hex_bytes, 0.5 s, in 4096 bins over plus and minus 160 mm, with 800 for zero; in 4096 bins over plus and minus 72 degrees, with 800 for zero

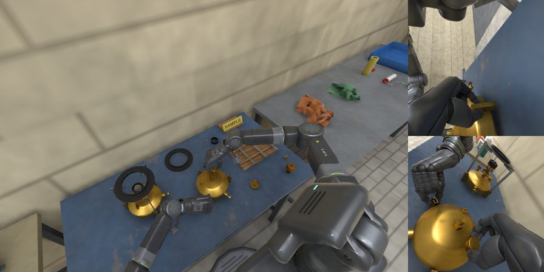R 6 842 540, 0 100 1, -98 0 -18, 23, tips 15 27 124, 24 65 125, 6 66 125, -10 41 58, -21 41 53. L -27 891 388, 25 71 66, -95 6 29, 0, tips 15 -38 124, 16 -59 125, 6 -45 63, -10 -42 56, -22 -42 51. Base. Camera 939, -4 74 67, 100 5 0

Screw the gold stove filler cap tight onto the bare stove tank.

804805803803800C7BE9880C7FE7FF8008008008008008007FB81A7E27FC80B7E9800800800800800800FF2800800800800800800800800800800800800800800800800800800
